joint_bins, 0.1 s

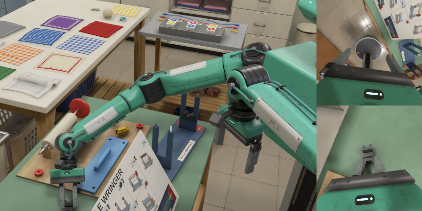R joints 62 37 -74 50 -69 59 -73, 766 -304 17, 21 57 -79, 94 -35 0, 27. L joints 109 29 -82 118 113 -97 92, 420 57 392, 0 0 -100, 0 -100 0, 110. Torso joints 633. Base. Camera 952 572 999, -42 -72 -55, -87 48 4

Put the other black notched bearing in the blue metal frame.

129 130 128 131 128 128 131 1 128 128 128 128 128 128 128 255 128 128 128 128
